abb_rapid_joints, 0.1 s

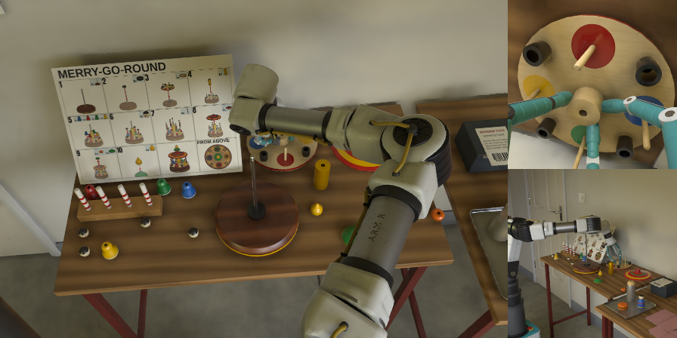R joints 105 45 -115 96 71 -71 -5, 729 -314 32, 29 -22 -93, 48 88 -6, 30, tips 0 -32 204, 13 10 200, -14 9 199. Torso joints 263. Base. Camera -40 -152 979, 58 -7 -81, -18 -98 -4
MoveAbsJ [104.6,44.5,-114.6,96.2,71.2,-70.9,-4.7], vmax, fine, tool0;
g_MoveTo 30.3;
Set_thumb [0.0,-31.9,204.0];
Set_index [13.2,9.7,200.1];
Set_middle [-13.7,8.8,199.5];
Set_torso [262.8];
Set_base [0.0,0.0,0.0];

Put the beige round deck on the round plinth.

MoveAbsJ [104.6,44.6,-114.6,96.3,71.2,-70.8,-4.6], vmax, fine, tool0;
g_MoveTo 15.6;
Set_thumb [0.0,-16.0,201.2];
Set_index [6.0,-10.1,194.3];
Set_middle [-6.4,-6.2,194.7];
